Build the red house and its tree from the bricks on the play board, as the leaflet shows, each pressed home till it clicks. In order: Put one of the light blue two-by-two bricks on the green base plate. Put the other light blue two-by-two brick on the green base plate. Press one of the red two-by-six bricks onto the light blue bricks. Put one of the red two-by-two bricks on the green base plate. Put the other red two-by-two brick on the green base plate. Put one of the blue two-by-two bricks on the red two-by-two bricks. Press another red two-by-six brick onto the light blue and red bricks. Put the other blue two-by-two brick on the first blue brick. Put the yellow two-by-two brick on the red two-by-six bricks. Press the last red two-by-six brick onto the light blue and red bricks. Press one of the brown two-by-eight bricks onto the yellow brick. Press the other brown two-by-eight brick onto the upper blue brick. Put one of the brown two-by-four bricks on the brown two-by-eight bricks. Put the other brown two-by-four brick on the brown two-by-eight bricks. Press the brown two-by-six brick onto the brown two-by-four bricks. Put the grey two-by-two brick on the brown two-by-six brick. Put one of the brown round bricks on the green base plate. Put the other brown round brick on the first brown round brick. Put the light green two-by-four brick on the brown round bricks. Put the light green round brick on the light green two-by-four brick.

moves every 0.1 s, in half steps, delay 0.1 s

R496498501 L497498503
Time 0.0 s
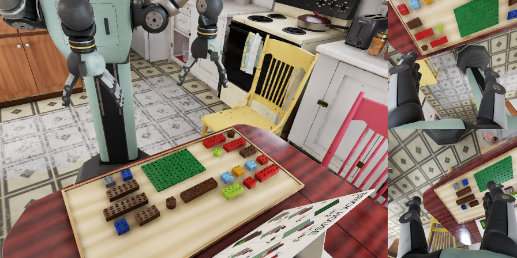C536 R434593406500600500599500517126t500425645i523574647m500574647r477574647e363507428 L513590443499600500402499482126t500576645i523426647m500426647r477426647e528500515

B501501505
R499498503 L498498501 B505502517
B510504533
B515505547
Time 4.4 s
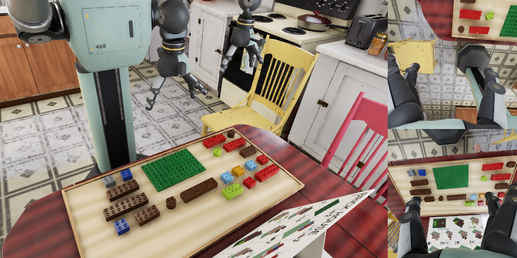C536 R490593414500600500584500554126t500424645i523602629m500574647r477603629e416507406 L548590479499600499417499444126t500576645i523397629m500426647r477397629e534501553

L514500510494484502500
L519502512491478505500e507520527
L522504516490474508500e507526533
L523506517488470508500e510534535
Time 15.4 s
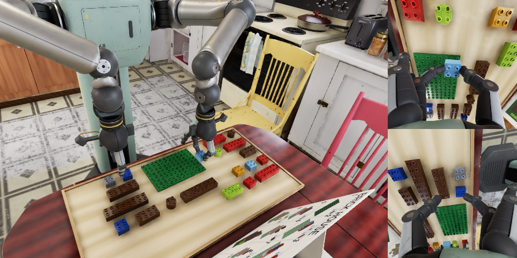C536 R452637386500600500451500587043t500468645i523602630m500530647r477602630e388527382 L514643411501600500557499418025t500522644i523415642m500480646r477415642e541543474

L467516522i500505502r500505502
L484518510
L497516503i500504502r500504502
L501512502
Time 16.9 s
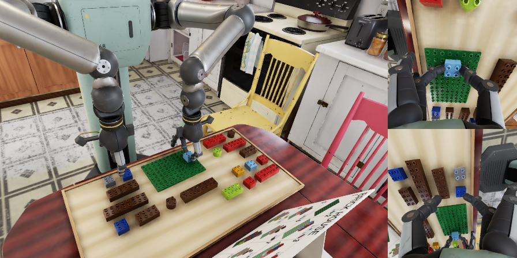C536 R452637386500600500451500587043t500468645i523602630m500530647r477602630e388527382 L506650415500600500558500419025t500522644i523422645m500480646r477422645e541549472

L499510503
L499508503
L499510503
L499516503
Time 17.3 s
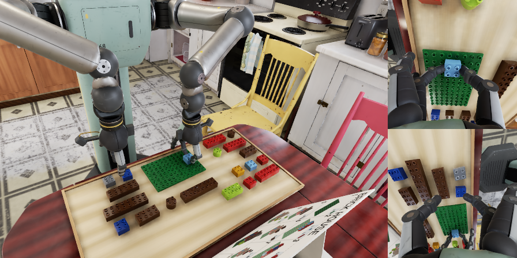C536 R452636386500600500451500587043t500468645i523602630m500530647r477602630e388527382 L506652415500600500558500418025t500522644i523422645m500480646r477422645e541550472

L499520503
L499516503
hold
L499510503
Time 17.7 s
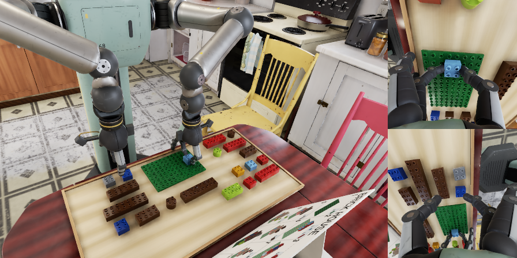C536 R452637386500600500451500587043t500468645i523602630m500530647r477602630e388527382 L506653415500600500558500418025t500522644i523422645m500480645r477422645e541550472

L499504503
L499504503
hold
hold
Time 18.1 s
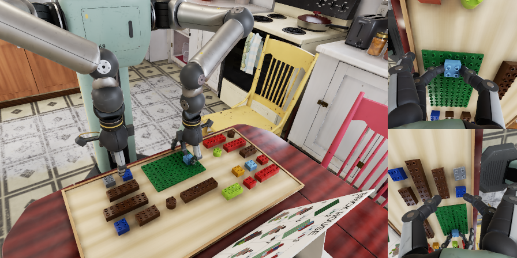C536 R452637386500600500451500587043t500468645i523602630m500530647r477602630e388527382 L506653415500600500558500418025t500522644i523422645m500480645r477422645e541550472

L499502503t500488496m500520493
L499500503t500499500m500501500
Lt500501500m500499500
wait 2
L499498503t500501500m500500499
L499496503t500504500i500498499m500496500r500498499
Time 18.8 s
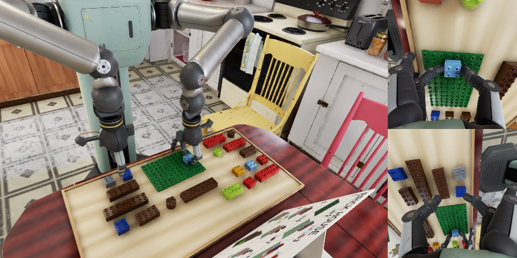C536 R452637386500600500451500587043t500468645i523602630m500530647r477602630e388527382 L506653415500600500558500418030t500525644i523422645m500477646r477422645e541550472

L501492502t500507500i500487493m500493500r500487493
L504482501t500508500i500482489m500494501r500482489
L511470501500496500500t500504500i500482488r500482488
L532466500500478500500i500488491r500488491
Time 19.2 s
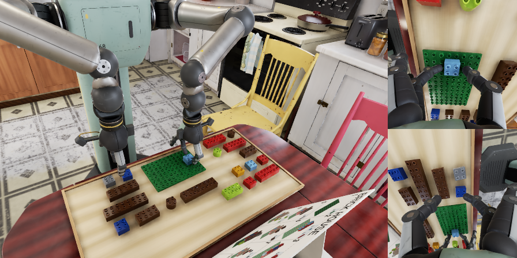C536 R452637385500600500451500587043t500468645i523602630m500530647r477602630e388527382 L508649415500600500559500419042t500531644i523406636m500471646r477406636e541548473

L554466498500460500500i500492494r500492494
L567472498499446498500i500495496r500495496e515478525
L571478497497436499500e509472520
L569486497498434501500e510490518
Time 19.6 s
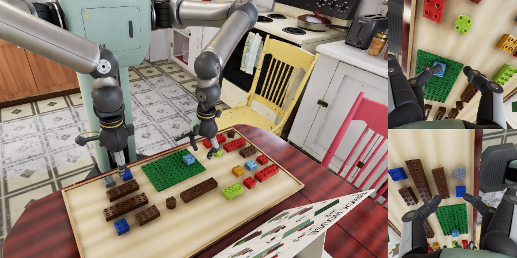C536 R452637386500600500451500587043t500468645i523602630m500530647r477602630e388527382 L521644415500600500585500447043t500531644i523398630m500471646r477398630e544544478

L571490497500432500500i500499499r500499499
L571492497499434498500i500498498r500498498
L571494499499434498500
L569498497500434500500
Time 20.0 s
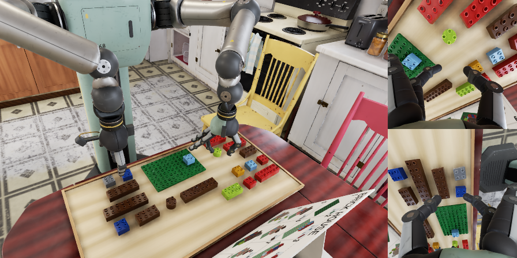C536 R452637386500600500451500587043t500468645i523602630m500530647r477602630e388527382 L537642414500600500600500496043t500531644i523399631m500471646r477399631e547545482

L569498497500434500500i500497497r500497497e497496497
L571500497499432498500e496496495
L573502496499436498500e497512492
L573514498499452498500e495522487
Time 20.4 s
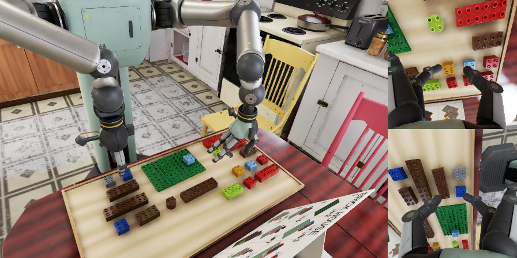C536 R452636386500600500451500587043t500468645i523602630m500530647r477602630e388527382 L553642413500600500589500545043t500531644i523399631m500471646r477399631e547546482

L569520497499470498500
L542520498499486498500
L515520501
L499512503
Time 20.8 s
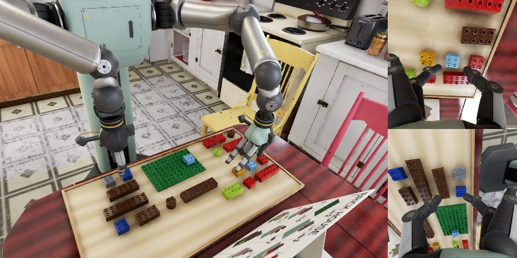C536 R452637386500600500451500587043t500468645i523602630m500530647r477602630e388527382 L563647412500600500582500557043t500531644i523399631m500471646r477399631e547550480

hold
hold
hold
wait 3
L499506503500506500500
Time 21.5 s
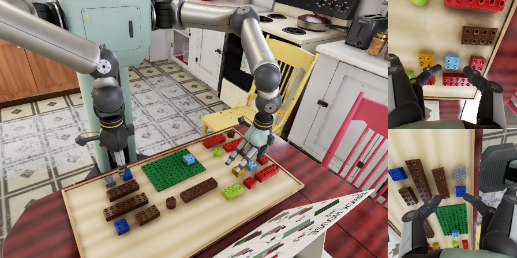C536 R452637386500600500451500587043t500468645i523602630m500530647r477602630e388527382 L563648412501600500582499557043t500531644i523399631m500471646r477399631e547551480

L498516505500510500500
L498526505
L499526503
L499516503
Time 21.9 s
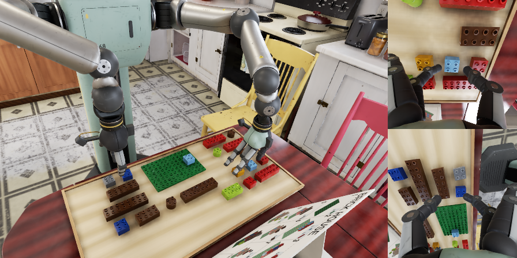C536 R452637386500600500451500587043t500468645i523602630m500530647r477602630e388527382 L563652413500600500585499553043t500531644i523399631m500471646r477399631e547553480

hold
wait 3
Lt500499500i500498498m500501500r500498498
Lt500496500m500505500
L498498501500502500500t500492500m500508500
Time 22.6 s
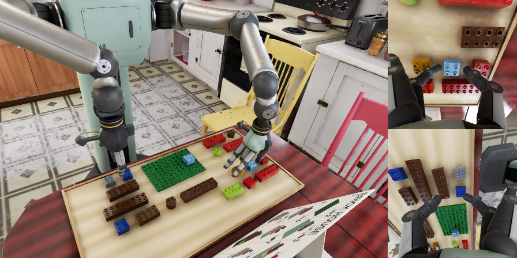C536 R452637386500600500451500587043t500468645i523602630m500530647r477602630e388527382 L563654413501600500585499553043t500531644i523399631m500471646r477399631e547554480

Lt500489500m500506500
Lt500496500m500505500
Lt500496500m500505500
Lt500493498i500499499m500514496r500499499
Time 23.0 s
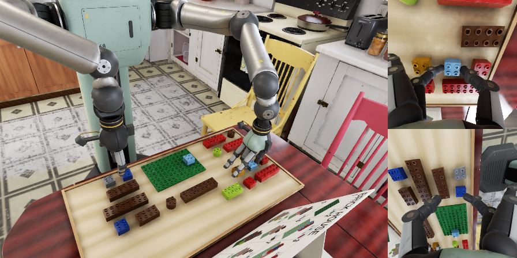C536 R452637386500600500451500587043t500468645i523602630m500530647r477602630e388527382 L563654413500600500585500553029t500524645i523400632m500478647r477400632e547554480

Lt500484494i500502501m500527488r500502501
L497496503t500476490i500505504m500536481r500505504
L492484503i500506504r500506504
L485470501t500475490i500504503m500535482r500504503
L459460497500498500500i500503502r500503502
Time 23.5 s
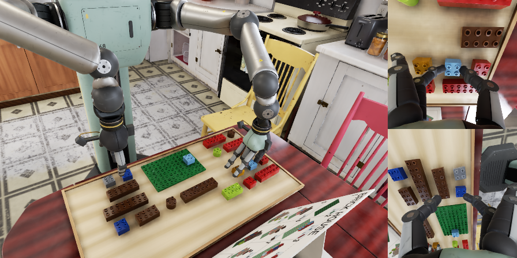C536 R452637386500600500451500587043t500468645i523602630m500530647r477602630e388527382 L562651413500600500585500553025t500523644i523409639m500480646r477409639e547552481

L428462495
L409466493500498500500
L400474492e489484487
L396482492500498500500e479472476
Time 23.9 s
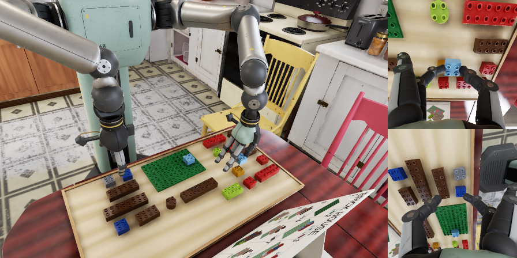C536 R452637386500600500451500587043t500468645i523602630m500530647r477602630e388527382 L546644411501600500584499554025t500522644i523413642m500480646r477413642e546548480

L395488490498496501500e475476471
L394492492
L394494492501498502500e471492464
L392498493501498502500e462486456
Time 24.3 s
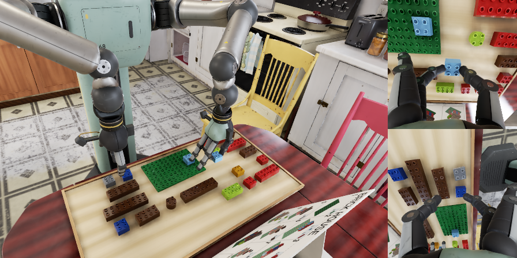C536 R452637386500600500451500587043t500468645i523602630m500530647r477602630e388527382 L523642409501600500583500556025t500522644i523413642m500480646r477413642e541543474

L396500492500496500500e459492455
L404506493e462506458
L413510494e463512460
L433514496
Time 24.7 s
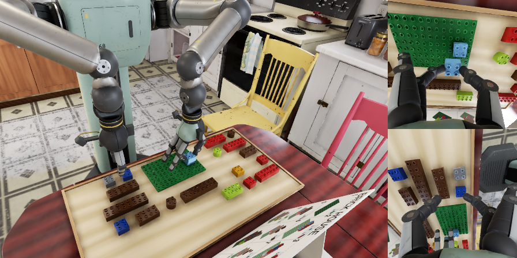C536 R452637386500600500451500587043t500468645i523602630m500530647r477602630e388527382 L502643407501600500582499557025t500522644i523413642m500480646r477413642e533543465

L455518499
L477522500499500503500
L492522501
L499514503
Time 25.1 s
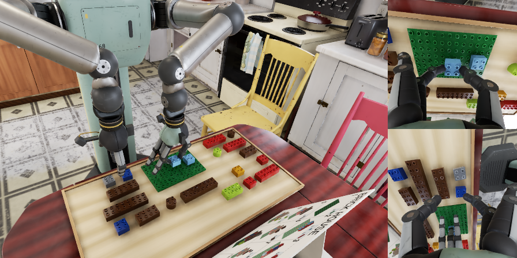C536 R452637385500600500451500587043t500468645i523602630m500530647r477602630e388527382 L493647406500600500582500557025t500522644i523413642m500480646r477413642e530547462

L501506502
L501502502
hold
hold
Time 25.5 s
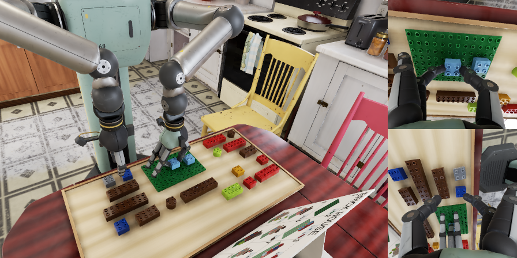C536 R452637385500600500451500587043t500468645i523602630m500530647r477602630e388527382 L493649406500600500582500557025t500522644i523413642m500480646r477413642e530547461

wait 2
L499502504499500498500
L498506505
L498508505
L499508504
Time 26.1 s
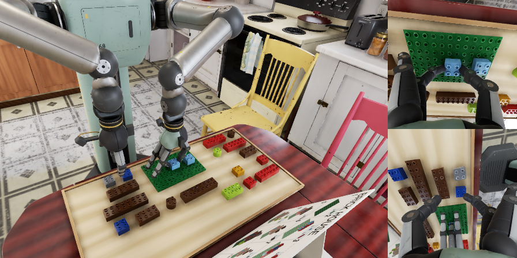C536 R452637385500600500451500587043t500468645i523602630m500530647r477602630e388527382 L493650406501600500582500557025t500522644i523413642m500480646r477413642e530548461

L501506502
L501506502
L499508503
L499512503
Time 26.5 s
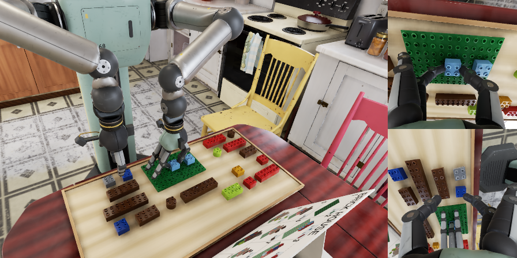C536 R452636386500600500451500587043t500468645i523602630m500530647r477602630e388527382 L493652406501600500582500557025t500522644i523413642m500480646r477413642e530549461

L501516502
L501520502
hold
hold
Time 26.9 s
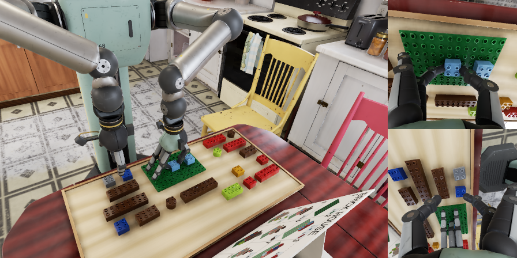C536 R451636386500600500451500587043t500468645i523602630m500530647r477602630e388527382 L493653406501600500582500557025t500522644i523413642m500480646r477413642e530550461

L499510503
L499506503
L499504503
hold
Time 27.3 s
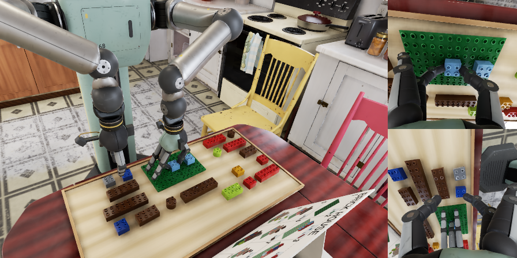C536 R452637386500600500451500587043t500468645i523602630m500530647r477602630e388527382 L493652406501600500582499557025t500522644i523413641m500480646r477413641e530550461

hold
R504490486499494498500 L499502503t500488496i500499499m500519493r500499499
R506484468499484498500 L499500503t500499500i500499500m500501500r500499500
R509486459500466500500e504504499 Lt500501500m500500501
